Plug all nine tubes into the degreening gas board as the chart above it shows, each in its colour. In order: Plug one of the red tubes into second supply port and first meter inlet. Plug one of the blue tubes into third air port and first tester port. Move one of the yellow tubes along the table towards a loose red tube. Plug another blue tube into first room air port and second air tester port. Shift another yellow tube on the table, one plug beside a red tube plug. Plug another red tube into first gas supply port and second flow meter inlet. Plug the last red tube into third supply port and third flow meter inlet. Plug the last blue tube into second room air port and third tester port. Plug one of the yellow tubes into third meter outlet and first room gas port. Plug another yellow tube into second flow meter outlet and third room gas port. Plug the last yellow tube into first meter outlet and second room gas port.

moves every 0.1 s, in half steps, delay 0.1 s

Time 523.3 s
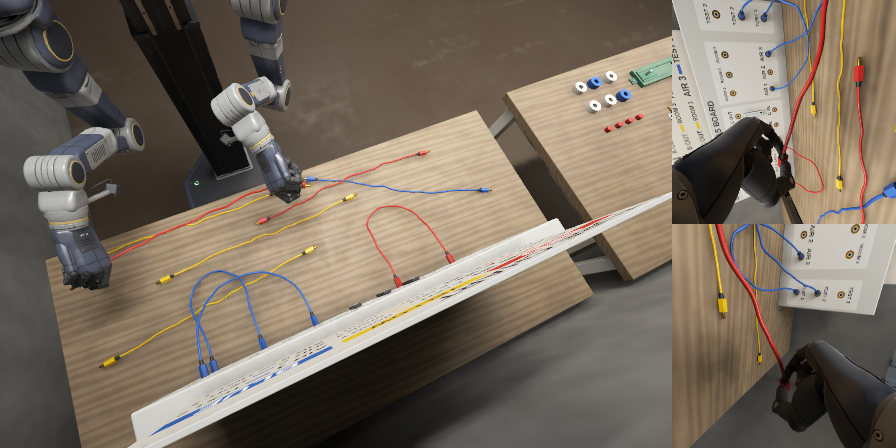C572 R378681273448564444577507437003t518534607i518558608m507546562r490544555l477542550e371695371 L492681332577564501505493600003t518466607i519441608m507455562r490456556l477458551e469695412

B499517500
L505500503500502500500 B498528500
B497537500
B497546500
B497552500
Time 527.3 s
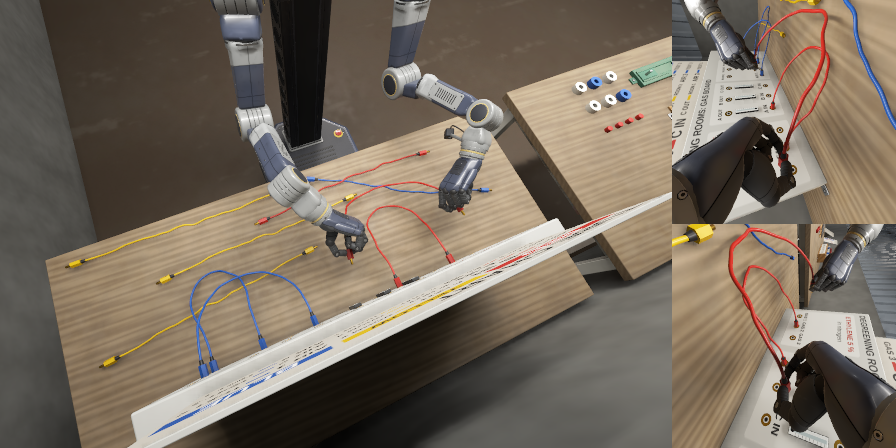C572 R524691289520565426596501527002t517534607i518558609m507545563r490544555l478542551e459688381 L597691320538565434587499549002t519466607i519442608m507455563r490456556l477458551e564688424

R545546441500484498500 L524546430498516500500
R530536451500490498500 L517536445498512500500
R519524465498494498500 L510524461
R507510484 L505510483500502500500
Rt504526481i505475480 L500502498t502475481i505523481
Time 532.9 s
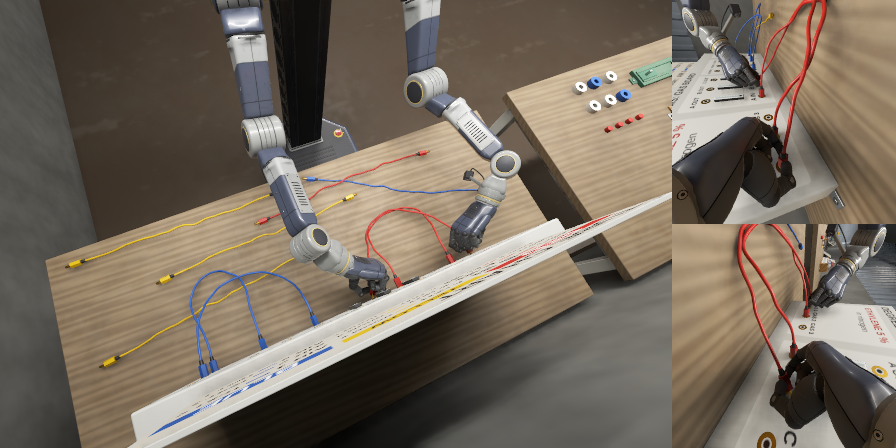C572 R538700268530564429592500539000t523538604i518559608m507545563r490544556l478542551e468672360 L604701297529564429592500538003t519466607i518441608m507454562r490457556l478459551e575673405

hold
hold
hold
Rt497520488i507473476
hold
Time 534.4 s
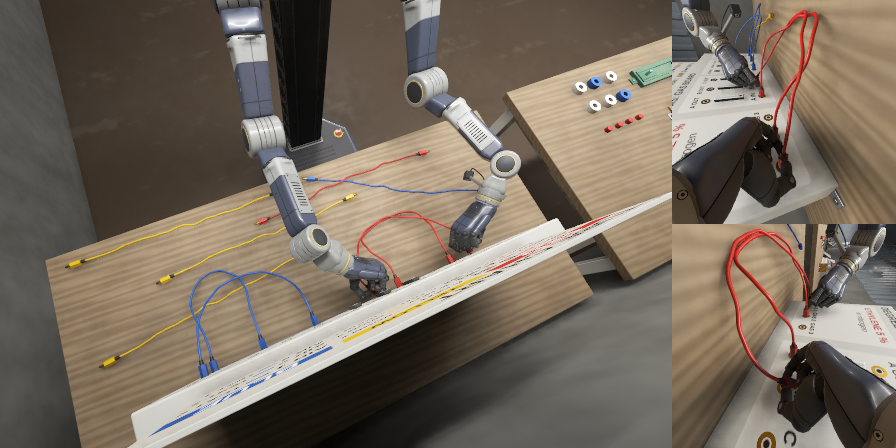C572 R538700268530564429592500539000t512536606i519556605m507545563r490544556l478542551e468672360 L604701297529564429592500538003t519466607i518441608m507454562r490457556l478459551e575673405

hold
hold
Rt509525484
hold
hold
R500498500t510525483
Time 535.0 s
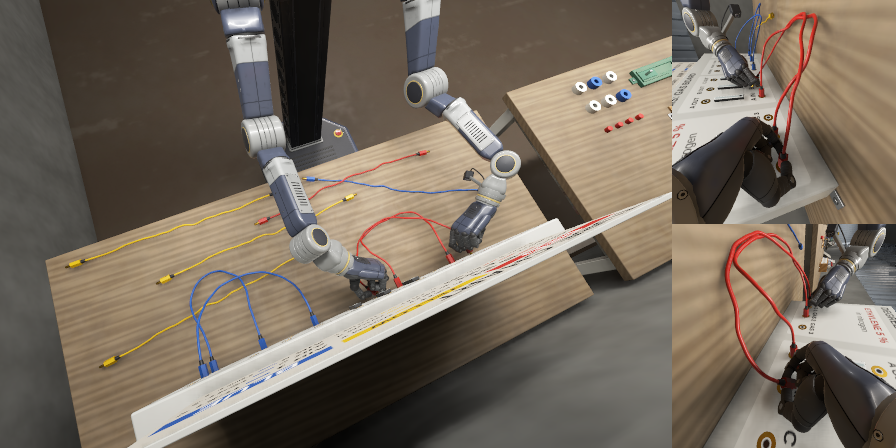C572 R538700268530564429592500539000t511535606i519555605m507545563r490544556l478542551e468672360 L604701297529564429592500538003t519466607i518441608m507454562r490457556l478459551e575673405

R500500502
R499500504
R497500505
R497500505t509523485i504480486
R497500507t508520488i503483489m500501498r500500499l500501499
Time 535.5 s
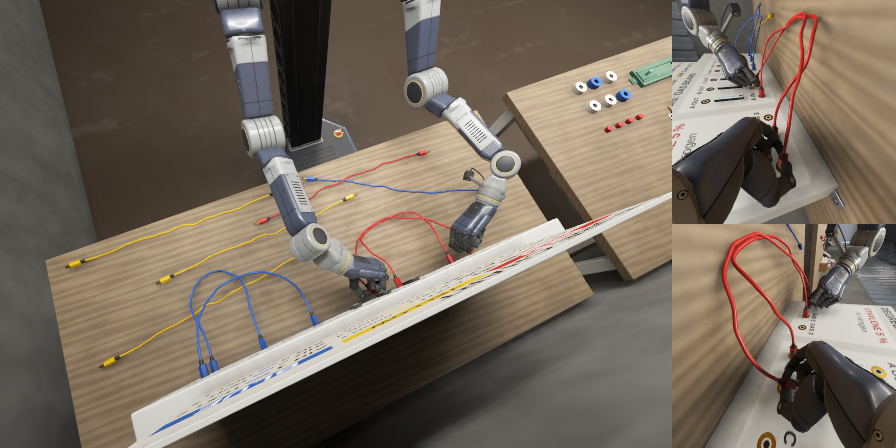C572 R538700268530564429592500538000t513535606i519556606m507545563r490544556l478542551e468672361 L604701297529564429592500538003t519466607i518441608m507454562r490457556l478459551e575673405

R498498511t508516491i503486492r500501498
R496498511t506512493i502489494r500500499
R496500511t505513493
R498500509m500500501l500499501 Lt501474480i506525480
hold
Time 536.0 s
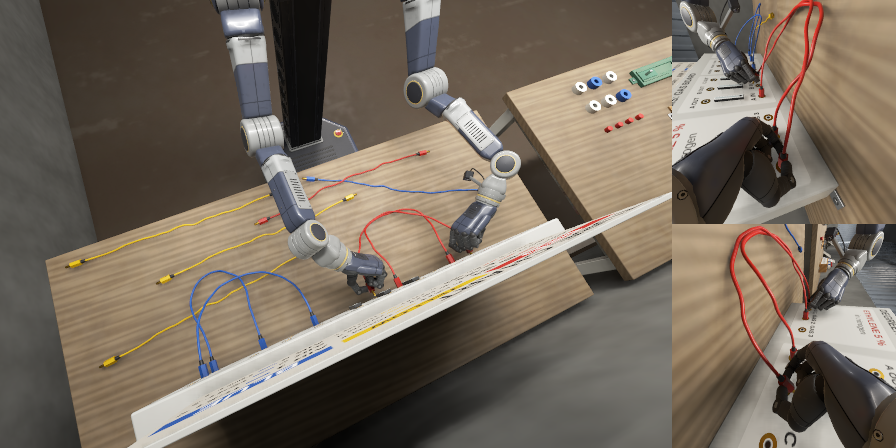C572 R537700270529564429592500538002t518534607i519556607m507546561r490544555l478543550e467674363 L604701297529564429592500538003t519466607i518441608m507454562r490457556l478459551e575673405

hold
hold
hold
hold
R504518499502500502500
R507532496505500503500
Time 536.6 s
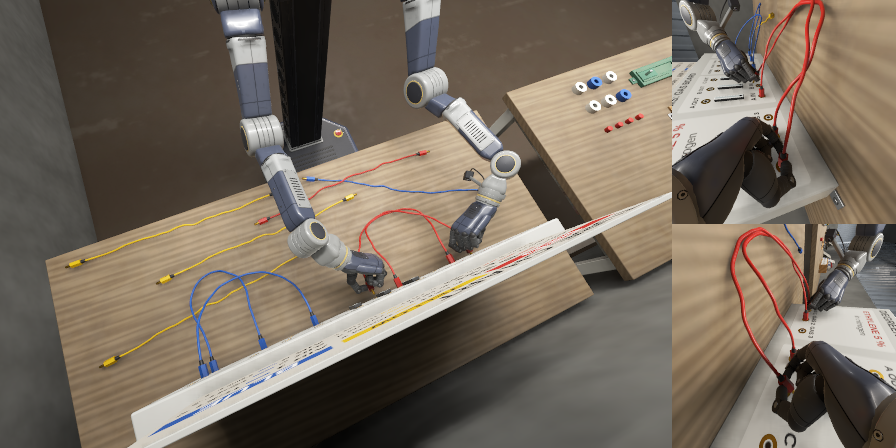C572 R537700271529564429592500538002t518534607i519556607m507546562r490544555l477542550e466674363 L604701297529564429592500538003t519466607i519441608m507454562r490457556l478459551e575673405

R505522497
R502506500
hold
hold
hold
R489490525500508500500
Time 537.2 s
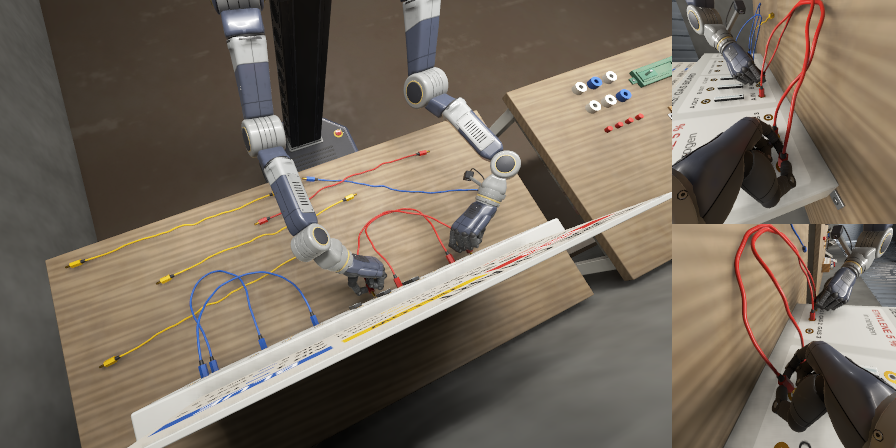C572 R538705270529566431592500538002t518534607i519556607m507546562r490544555l477542550e468673362 L604701297529564429592500538003t519466607i519441608m507454562r490457556l478459551e575673405

R480480549500516500500t502514492i502489495m500499501r500500501
R472478563500524500500t502516491i502488494 L505496497
R473480565500532500500t502519489i503486492
R478488552500536500500t502521487i503483488l501500500
R485494536498536500500t503522486i502480485
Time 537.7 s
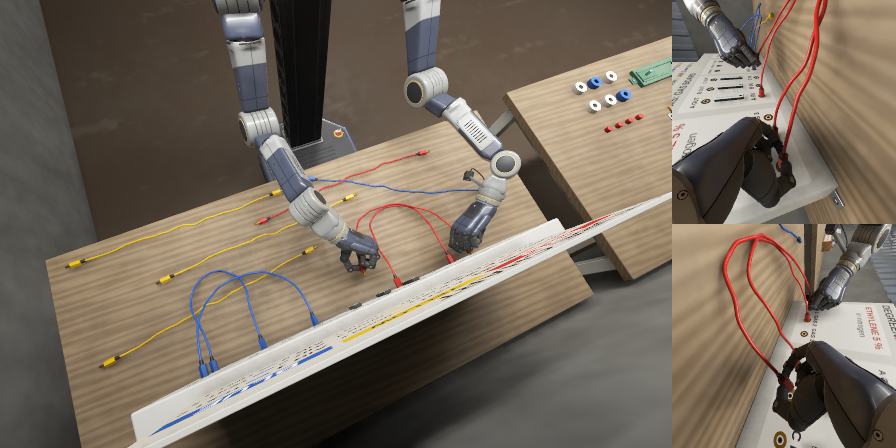C572 R531700284513566426598500518001t518535606i520557608m507545563r490544556l477542551e463685376 L604701297529564429592500538003t519466607i519441608m507454562r490457556l478459551e575673405

R485498528498536500500t504524484i504478484
R487500527500536500500t504521487i504481487m500501499
R487502525500536500500t503517491i503485491m500501498r500500498l500501499
R485502526500536502500t503512494i502488493r500500499
R485502528500536502500m500500499
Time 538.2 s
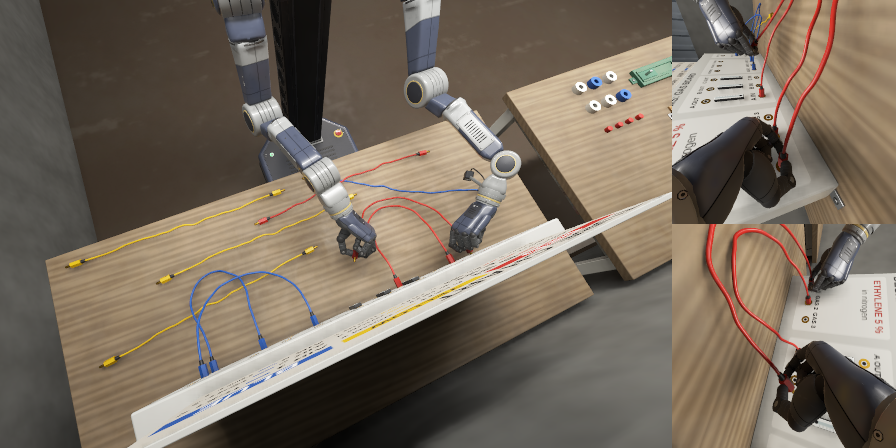C572 R526700291487566426599500484001t518535606i518557608m507546561r490544555l478542550e464691389 L604701297529564429592500538003t519466607i519441608m507454562r490457556l478459551e575673405

R485502528498538500500m500500501l501500501
R485500526498538500500
R485500528500536500500
R485502528500536500500t501514492i501486491r500500501
R483502528500536502500t501513493i501488492
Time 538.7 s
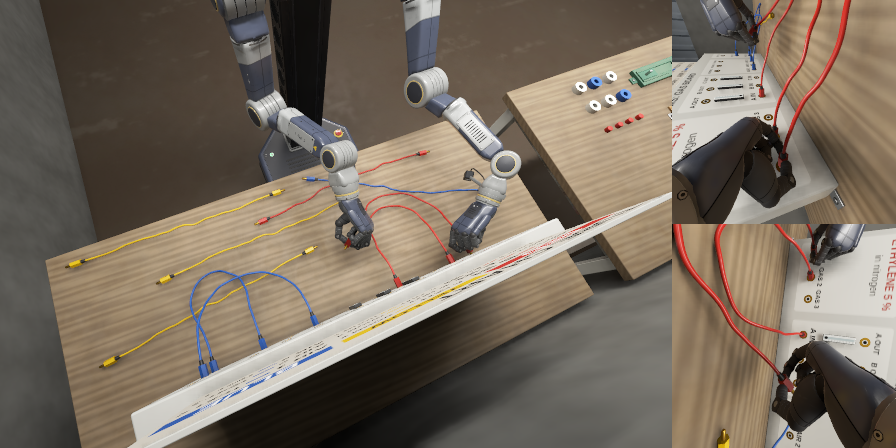C572 R521701299463565434587500451002t519534606i520557608m507546562r490544555l478542550e466692395 L604701297529564429592500538003t519466607i519441608m507454562r490457556l478459551e575673405

R483500528498536502500
R484500530498536500500t502514493i501486492m500499501
R484502530500536500500t503517491i502484490l500499500
R484502530500538500500t502513494i501487493
R484502532500538502500i502488493
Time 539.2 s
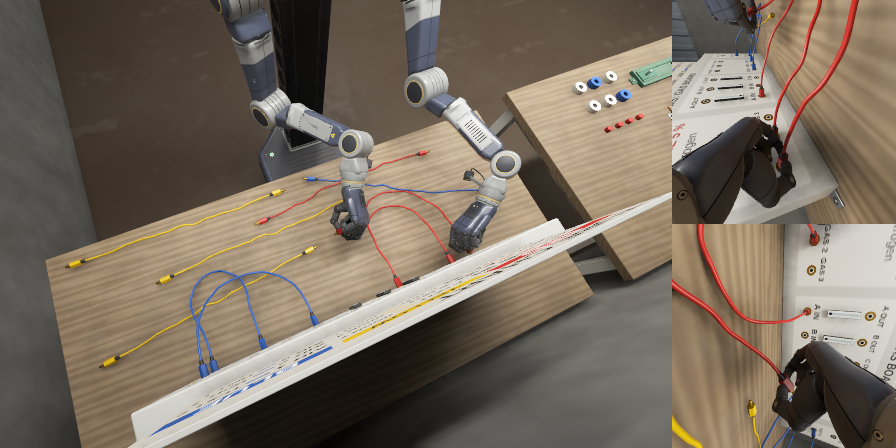C572 R516701308442565451565500424001t519535606i518557608m507545563r490544556l478542551e469692396 L604701297529564429592500538003t519466607i519441608m507454562r490457556l478459551e575673405

R482502532500536502500
R482508532500536500500i499487492
R484520530500534500500t504513494i495487491
R488542521498530500500
R493564514500526500500i501488492
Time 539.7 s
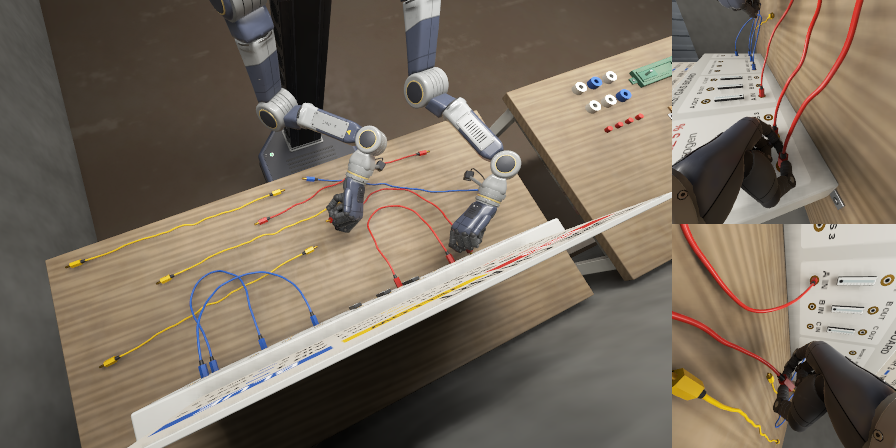C572 R511705317429564472536500407001t518535606i518557608m507545563r490544556l478542551e473691395 L604701297529564429592500538003t519466607i519441608m507454562r490457556l478459551e575673405

R495562507500518502500i503488493
R498544502500508502500t501510495i500491495
R500522500500502500500t501503498i493497498 Lt500474481
Rt501499500i495500500
Rt501498500i499502500
